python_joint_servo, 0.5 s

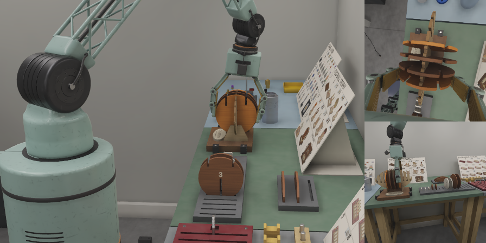R joints 36 47 99 10 40 -43, 679 -431 98, 0 14 -99, -1 -99 -14, 147. Torso joints 230. Base. Camera -1321 -517 700, 95 13 -29, 13 -99 -3
arm.servo_j([0.633, 0.812, 1.726, 0.169, 0.694, -0.759])
arm.gripper.move(0.147)
torso.move(0.230)
base.move(0.000, 0.000, 0.000)

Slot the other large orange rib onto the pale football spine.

arm.servo_j([0.633, 0.815, 1.730, 0.170, 0.682, -0.760])
arm.gripper.move(0.161)
